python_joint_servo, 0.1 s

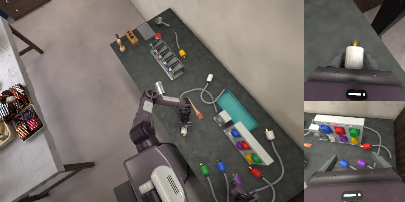R joints -24 63 8 133 -45 -33 80, 442 -246 280, 63 23 -75, 34 -94 0, 110. L joints 29 49 -67 78 -63 4 -17, 314 199 16, -27 -49 -83, -87 49 0, 68. Torso joints 899. Base. Camera 170 75 1393, 2 33 -94, 89 -44 -13
right.servo_j([-0.423, 1.098, 0.138, 2.326, -0.788, -0.576, 1.389])
right.gripper.move(0.110)
left.servo_j([0.500, 0.850, -1.171, 1.355, -1.095, 0.069, -0.289])
left.gripper.move(0.068)
torso.move(0.899)
base.move(0.000, 0.000, 0.000)

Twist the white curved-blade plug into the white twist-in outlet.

left.servo_j([0.503, 0.848, -1.171, 1.353, -1.098, 0.070, -0.288])
left.gripper.move(0.028)
